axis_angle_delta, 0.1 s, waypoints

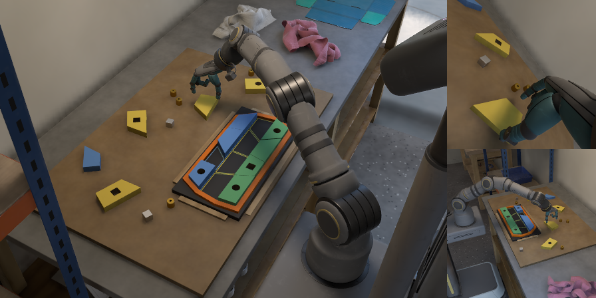R 571 -303 909, 0 0 -100, 99 16 0, 42, tips 13 2 105, 12 76 106, 5 37 62. Base. Camera -35 696 1798, 35 -64 -69, -87 -49 1

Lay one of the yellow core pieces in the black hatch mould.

position: 0.0 0.0 -0.6; rotation: -0.34 -0.41 -0.85 0.6; gripper: 4.2; index: 0.0 0.0 0.0; middle: 0.0 0.0 -0.1
base: 0.0 0.1 0.0
